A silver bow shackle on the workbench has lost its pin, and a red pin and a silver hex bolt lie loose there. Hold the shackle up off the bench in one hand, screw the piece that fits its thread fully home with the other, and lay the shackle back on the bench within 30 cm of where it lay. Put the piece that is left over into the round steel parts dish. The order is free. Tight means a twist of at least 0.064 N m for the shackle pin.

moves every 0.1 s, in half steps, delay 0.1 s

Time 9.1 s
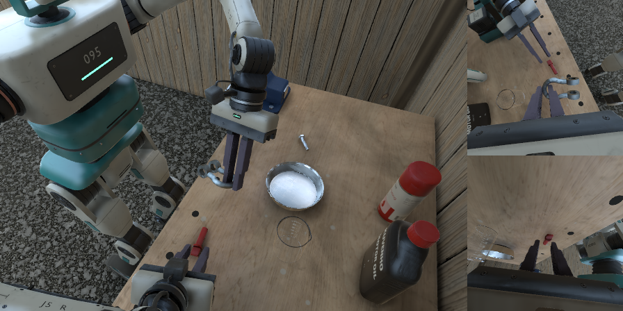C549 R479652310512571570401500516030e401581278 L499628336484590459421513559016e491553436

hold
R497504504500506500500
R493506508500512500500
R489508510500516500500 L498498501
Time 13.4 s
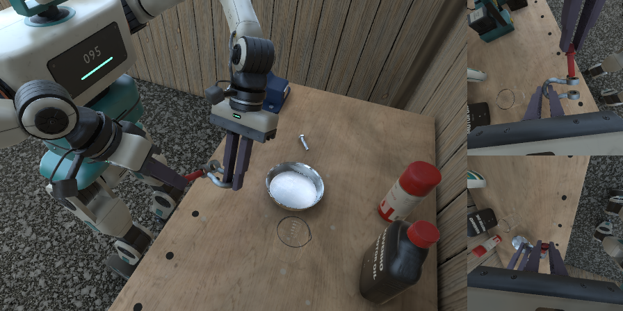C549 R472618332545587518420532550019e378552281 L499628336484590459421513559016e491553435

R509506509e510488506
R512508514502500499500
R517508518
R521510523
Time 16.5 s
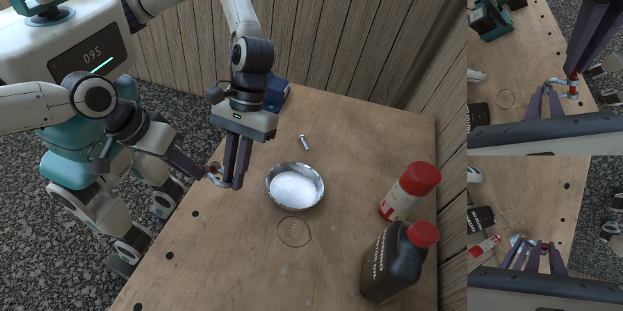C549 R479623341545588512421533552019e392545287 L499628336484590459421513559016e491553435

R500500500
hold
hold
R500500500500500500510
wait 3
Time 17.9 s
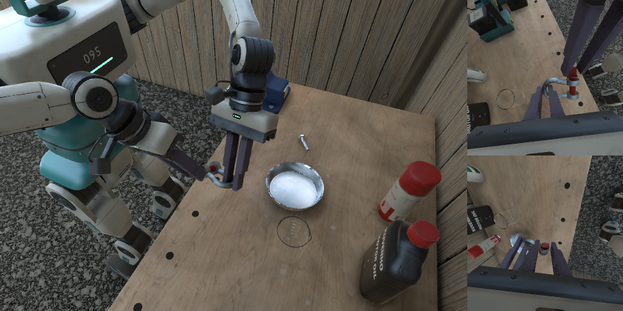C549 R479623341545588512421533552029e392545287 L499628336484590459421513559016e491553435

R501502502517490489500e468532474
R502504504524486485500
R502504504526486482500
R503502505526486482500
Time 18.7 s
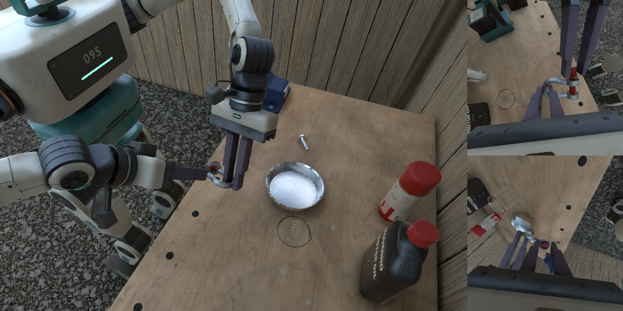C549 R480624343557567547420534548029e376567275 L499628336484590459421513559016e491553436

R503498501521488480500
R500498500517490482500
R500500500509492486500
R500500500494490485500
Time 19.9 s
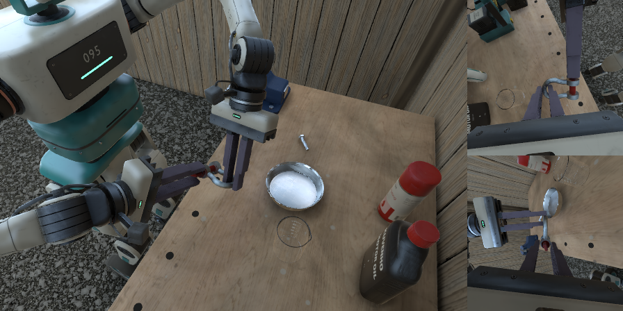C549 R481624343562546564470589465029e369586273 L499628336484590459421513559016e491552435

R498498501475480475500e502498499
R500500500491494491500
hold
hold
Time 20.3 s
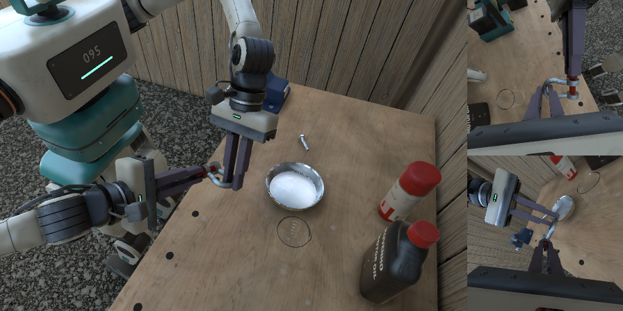C549 R481624342562546564497582443007e369586273 L499628336484590459421513559016e491552435

hold
hold
R500500500527520529500
R500500500555540557500
R500500500564548566500
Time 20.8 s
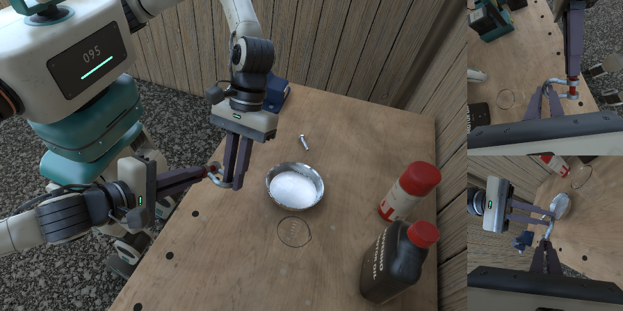C549 R481624342562547564479587456007e369586273 L499628336484590459421513559016e491552435

R501500502564550566500
R499500503565550567500e503482501 Le498500501
R501500502565548567500
R500500500567548566500
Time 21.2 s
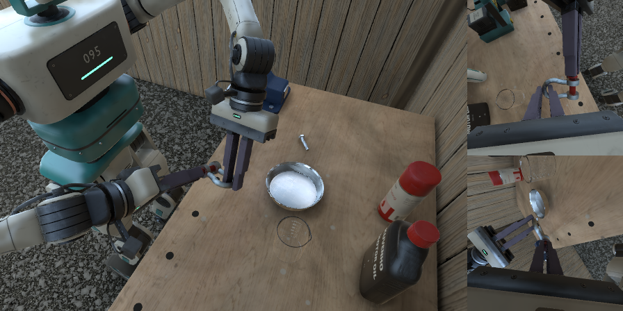C549 R481624343562547563431571515007e369583273 L499628336484590459421513560016e491552436

R500500500567550566500
R500500500565550567500e503480501
R501498502565548567500
R501500502565548567500
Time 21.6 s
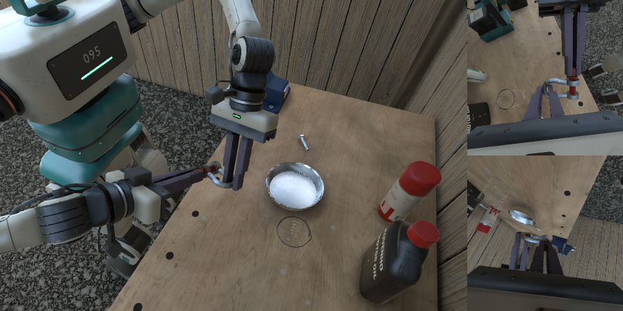C549 R481624343562546564427503569007e370579273 L499627336484590459421513559016e491552435

R501500502564548566500e506474503
R500500500564548566500
R500498500565550567500
R500498500565550567500
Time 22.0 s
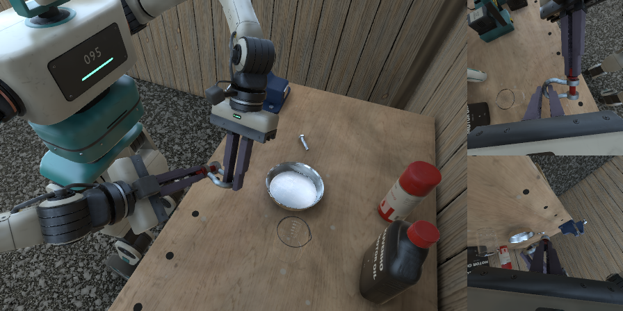C549 R481624343562546564463445575007e371575274 L499628336484590459421513559016e491553435

R501500502564548566500e502498499
R503500501564548566500e501510497
R502500499565550567500
R500500500565550567500e500500500
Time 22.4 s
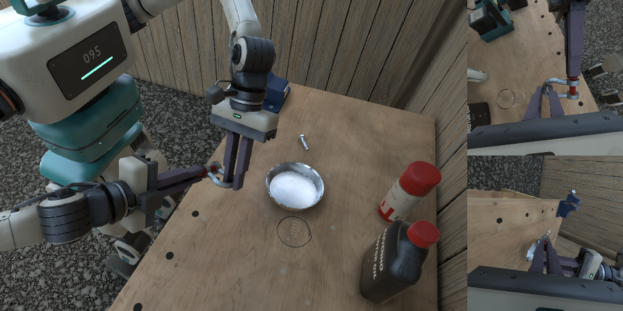C549 R481624343562547564532411534007e371573274 L499628336484590459421513559016e491552435

R501500502565550567500
R500500500567550566500e500502500
R502500499565548567500
R502500499565548567500e503498501
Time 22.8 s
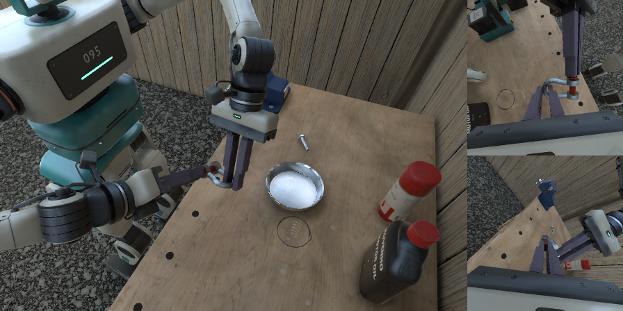C549 R481624343562546564571432481007e371573274 L499628336484590459421513559016e491552435

R500500500565550567500e500506500
R500500500565550567500e497504499
R500500500565550567500
R501500502565548567500
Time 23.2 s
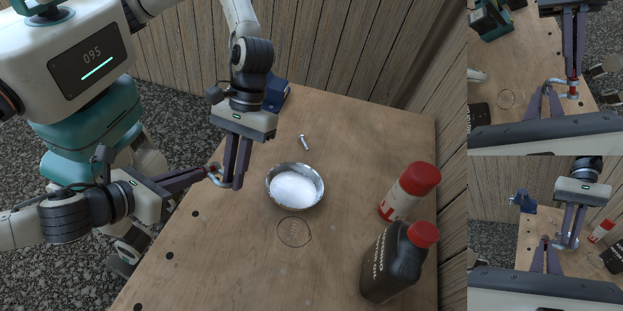C549 R481624343562546564571502430007e372572274 L499628336484590459421513559016e491553435

R501500502564548566500
R500500500564548566500
R500500500565548567500
R501500502565548567500
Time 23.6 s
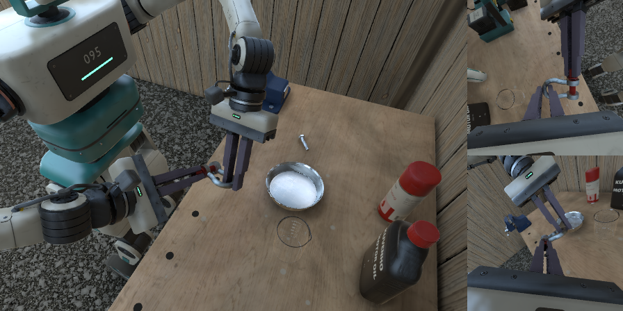C549 R481624343562546564533558426007e373568275 L499628336484590459421513559016e491552435

R501500502560546563521
R500500500537528539500
hold
hold
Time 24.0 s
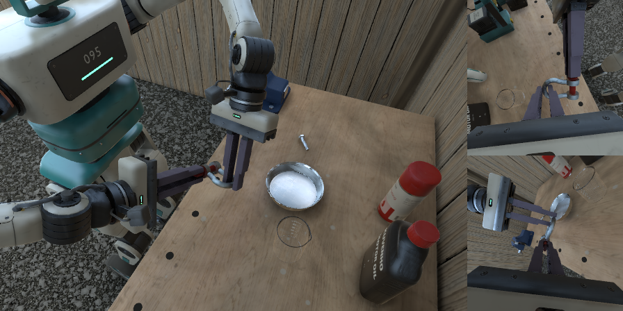C549 R481624343562546563488585449022e375562276 L499628336484590459421513559016e491553435

R498500501500500500500
hold
hold
hold
R500500500471478470500
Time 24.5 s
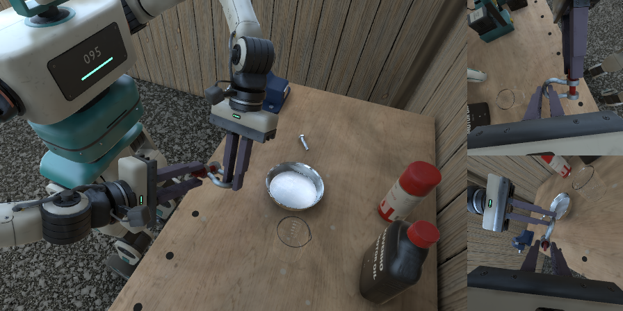C549 R481624343562547564488585449028e375562277 L499628336484590459421513559016e491552435

R501500502443456440500
R500500500433450429500
R500500500431450430500
R498500501431448430500e488544490
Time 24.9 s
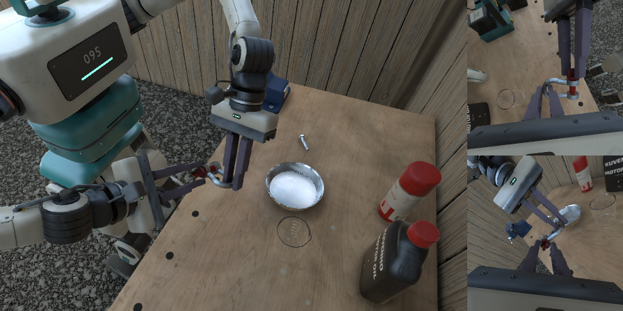C549 R481624343562546564539553424028e373568275 L499628336484590459421513559016e491552435

R500500500431448430500
R501500497434450431500
R500500500434450431500
R500500500431450430500
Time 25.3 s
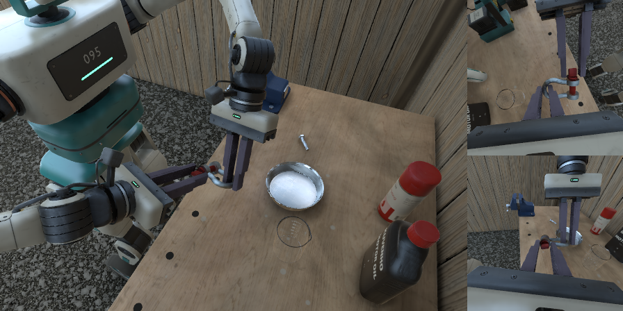C549 R481624343561546564575491434028e371575274 L499628336484590459421513559016e491552435

R498500501431450430500
R498500501433448429500
R500500500433448429500
R500500500431450430500
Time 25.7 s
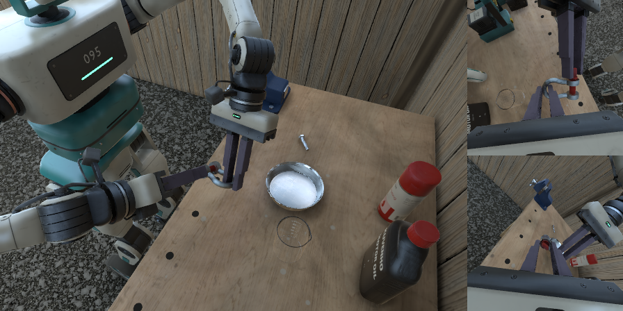C549 R481624343562546564569429486028e370580273 L499628336484590459421513559016e491552435

R500500500431450430500
R500498500433448429500
R500500500433448429500
R500500500431450430500
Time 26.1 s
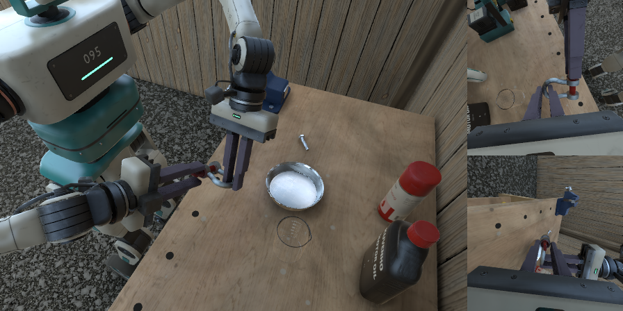C549 R481624343562546564517413547028e370584273 L499628336484590459421513559016e491552435

R498498501431450430500
R498500501431448430500e500506500
R500502500431448430500
R501500502433448429500
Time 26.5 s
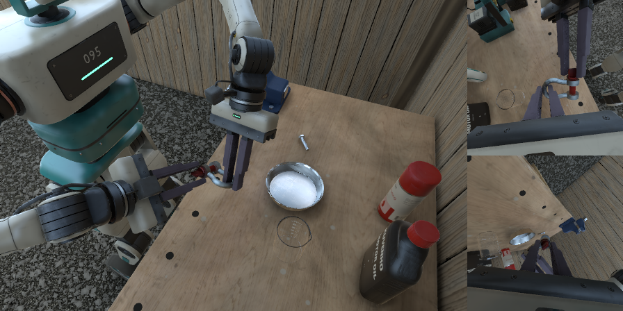C549 R481624343562547563455455577028e369587273 L499628336484590459421513559016e491552435

R501500502434448431500
R500498500431450430500
R500500500431450430500
R498500501431448430500
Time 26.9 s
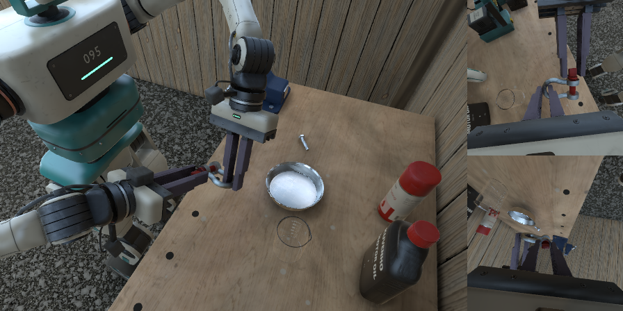C549 R481624343562546563422527557028e369590273 L499628336484590459421513559016e491552435

R500500500431448430500e500506500
R500500500431448430500
R500500500431448430500
R500500500431448430500
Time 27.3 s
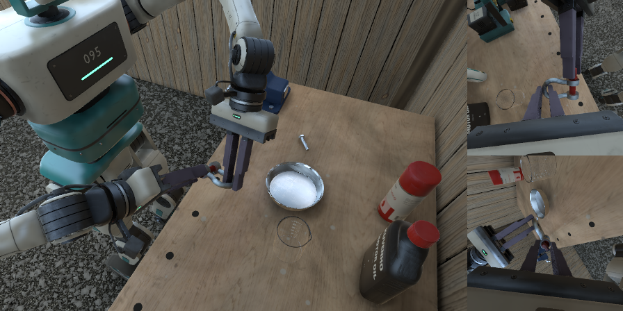C549 R481624343562546563441581499028e369592273 L499628336484590459421513559016e491552435

R500500500436452434500
R500500500461470460500
hold
R500500500499500498500
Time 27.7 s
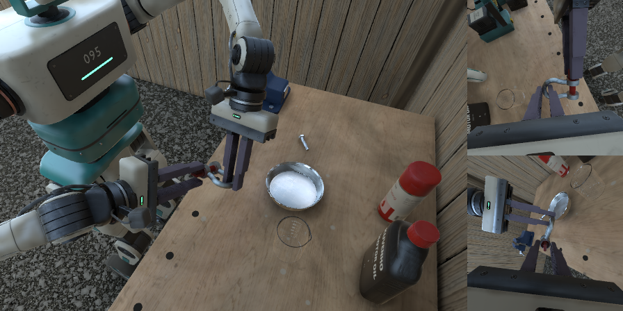C549 R481624343562547564487585450028e369594273 L499628336484590459421513559016e491552435

R498500501500500500472
R498500501500500500500
hold
hold
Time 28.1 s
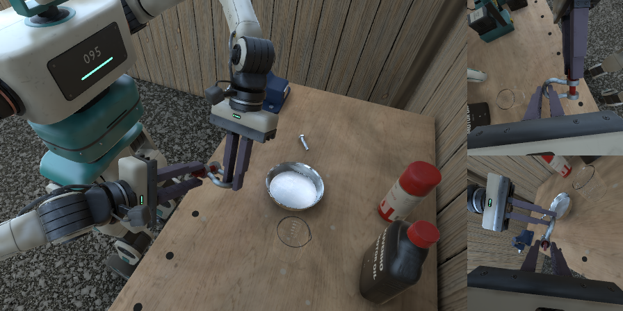C549 R481624343562546564489585449028e369594273 L499628336484590459421513559016e491552435

hold
hold
hold
hold
R500500500528520528500e502488499
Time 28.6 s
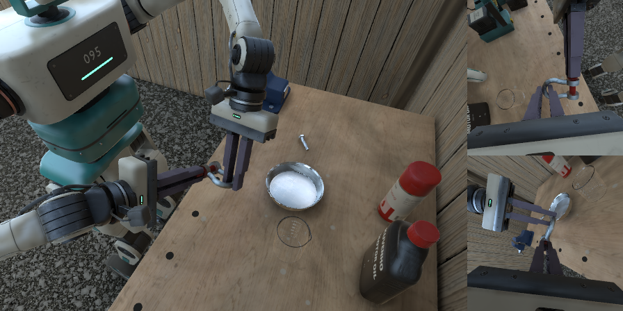C549 R481624343562546563488585449007e369594273 L499628336484590459421513559016e491552435

R500500500555542557500
R500498500565550567500
R500500500568550568500
R500500500568550568500
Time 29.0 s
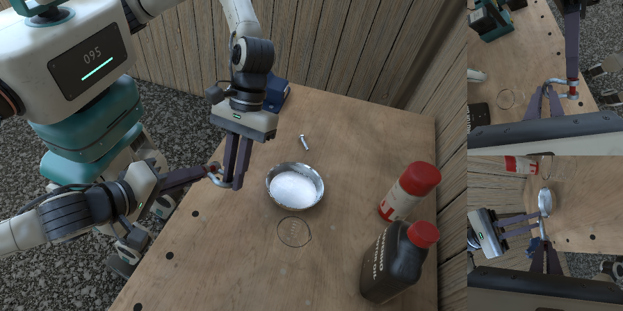C549 R481624343562547563444583493007e369592273 L499628336484590459421513559016e491553435

R500500500568550568500
R500498500566550569500
R500500500566550569500
R500500500568550568500e502484499
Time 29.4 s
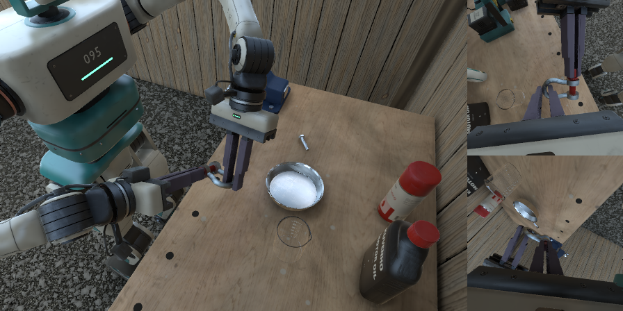C549 R481624343561547564421534551007e369590273 L499627336484590459420513559016e491552435

R500500500568550568500
R500498500566550569500
R500500500566550569500
R500500500565550567500
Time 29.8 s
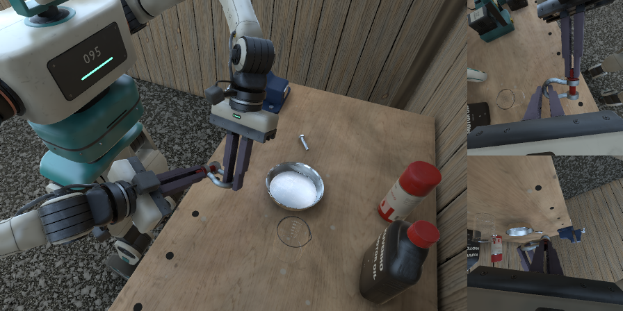C549 R481624343561547564448463577007e370587273 L499628336484590459420513559016e491552435

R500500500565550567500
R500498500568552568500
R500500500568552568500e502482499 Le501500502
R500500500566550569500
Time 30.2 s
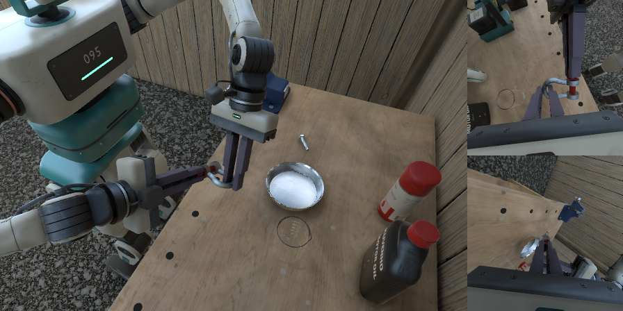C549 R481624343562546564508416554007e370585273 L499628336484590459421513559016e491552435

R500500500566550569500
R500500500566550569500
R500500500565550567500
R500498500566550569500
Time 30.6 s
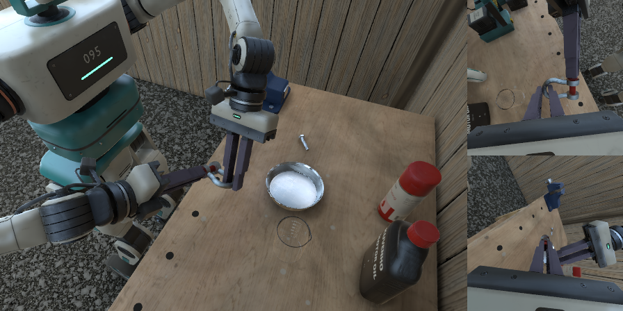C549 R481624343562546564567426489007e371581273 L499628336484590459421513559016e491552435

R500500500568550568500e504474503
R500500500566550569500
R500498500566550569500
R500498500566550569500
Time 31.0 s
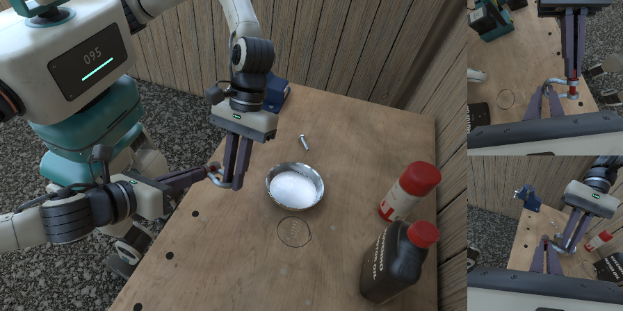C549 R481624343562546564578477442007e371577273 L499627336484590459421513559016e491553435

R500500500565550567500
R500500500565550567500
R500500500566550569500
R500500500566550569500
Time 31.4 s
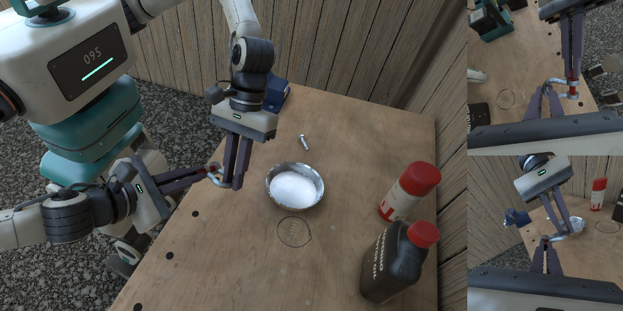C549 R481624343562546564537554425007e373570274 L499628336484590459421513559016e491553436

R500500500563548564500
R500500500549536549500
R500500500530522532500
R500500500515512515500
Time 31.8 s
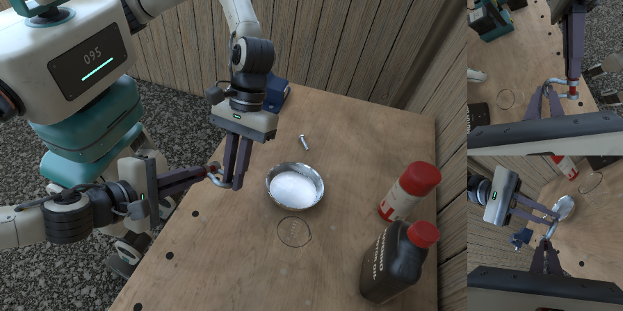C549 R481624343562546564496583444007e374566275 L499628336484590459421513559016e491553435

hold
hold
R499504498499502503527
hold
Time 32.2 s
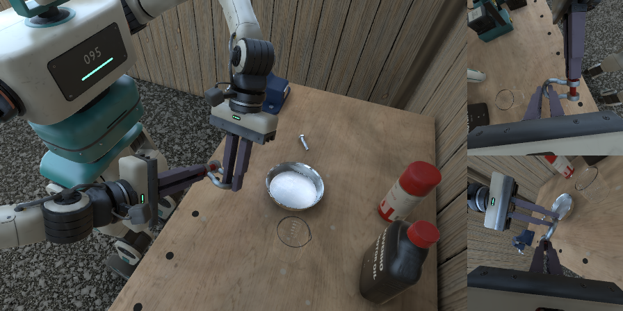C549 R481624344562546564491585448007e374565276 L498628336484590459421513560016e491553435

hold
hold
hold
hold
